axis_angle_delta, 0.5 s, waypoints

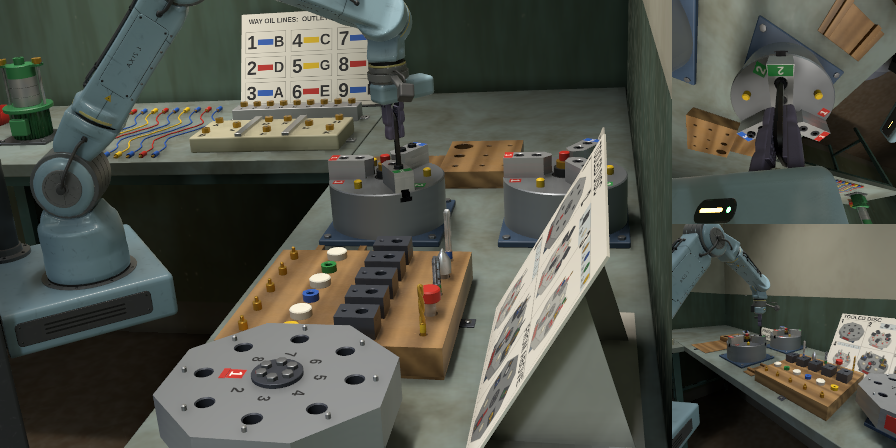R 572 -220 192, 1 -1 -100, -100 -3 -1, 7. Base. Camera -163 -1643 622, 37 86 -35, 90 -42 -9

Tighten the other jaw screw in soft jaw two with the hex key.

position: 0.1 0.2 0.0; rotation: 0.00 0.00 -1.00 39.4; gripper: 0.0
base: 0.0 0.0 0.0
